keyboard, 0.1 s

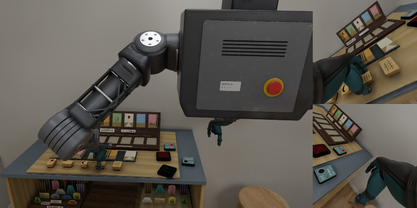R 307 529 1003, 0 100 -1, -30 1 95, 53, tips 15 0 124, 15 93 125, 6 44 74, -10 40 66. L -254 621 902, 0 100 0, 5 0 -100, 45, tips 14 -16 124, 23 -76 125, 6 -77 125, -10 -40 62. Base. Camera 652, 1 33 95, 100 -2 0

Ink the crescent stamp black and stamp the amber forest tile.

L> x1 thumb 1 -1 0
